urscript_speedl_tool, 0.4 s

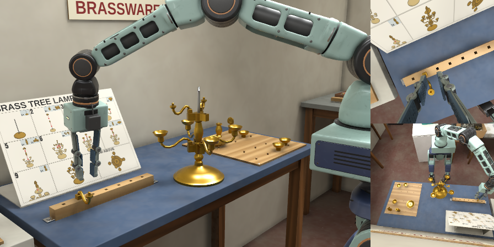R -263 360 999, -8 99 11, 79 0 62, 27. Base. Camera 460, 0 23 97, 100 1 0

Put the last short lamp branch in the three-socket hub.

speedl(in_tool([-0.006, -0.048, 0.037, 0.03, 0.01, -0.29]), a=5)
rq_move(204)
set_base([0.000, 0.000, 0.000])
